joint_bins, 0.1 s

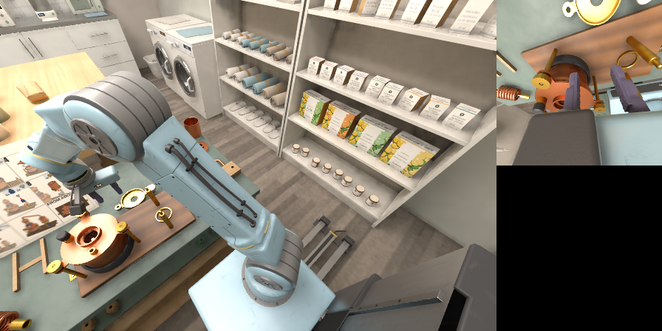R joints -29 32 4 92 -20 66 20, 520 280 150, 0 0 -100, -8 -100 0, 42. Torso joints 418. Base. Camera 0 134 643, 51 -43 -75, -65 -76 0

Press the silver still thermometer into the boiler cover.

136 130 127 131 131 122 124 150 128 128 128 128
